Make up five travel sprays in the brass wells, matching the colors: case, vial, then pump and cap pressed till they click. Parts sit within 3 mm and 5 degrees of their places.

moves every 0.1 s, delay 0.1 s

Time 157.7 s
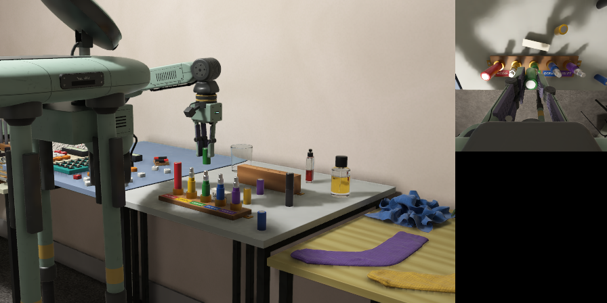C511 R486583685500600501575500434023e406543723

R499508493
R500508498
hold
hold
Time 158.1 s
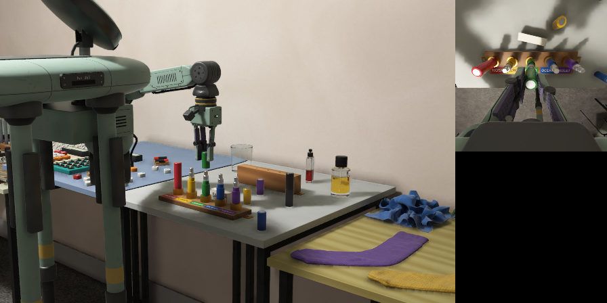C511 R486586682500600500575500434023e408545724

R500500500
hold
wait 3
R500505500
R500510500
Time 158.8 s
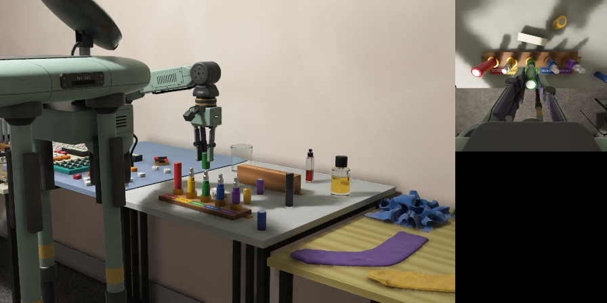C511 R486586682500600500575500434023e408545724

R500515500
R500517500499500500500
R500517500
R500514500
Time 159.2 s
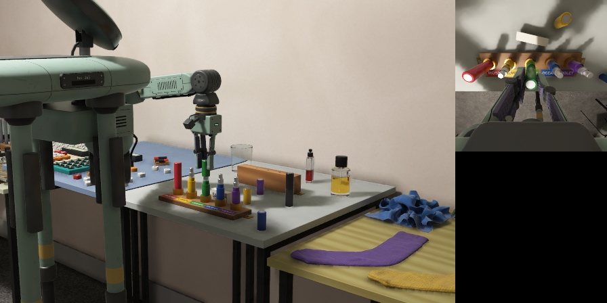C511 R486593682500600499575500434023e408548725

R499512500
R499511500501500500500
R500507500
hold
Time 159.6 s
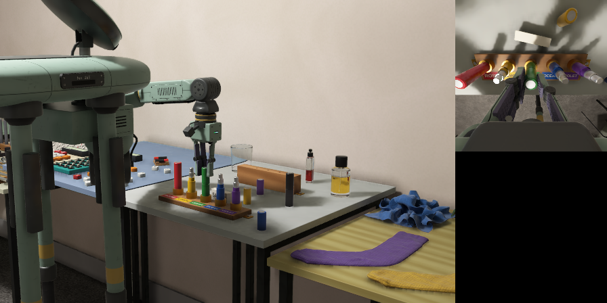C511 R486598682500600500575500434023e408550726

hold
R500501500500500499510
hold
hold
hold
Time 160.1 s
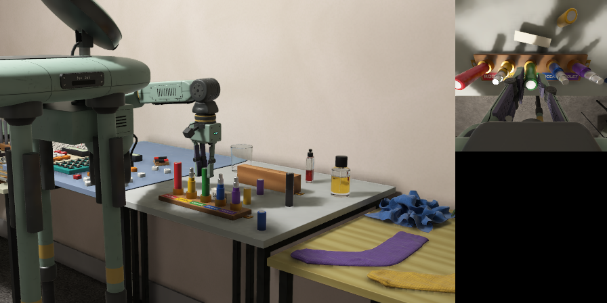C511 R486598682500600500575500434028e408550726

R500498500
R500492500
R500485501
R500482501
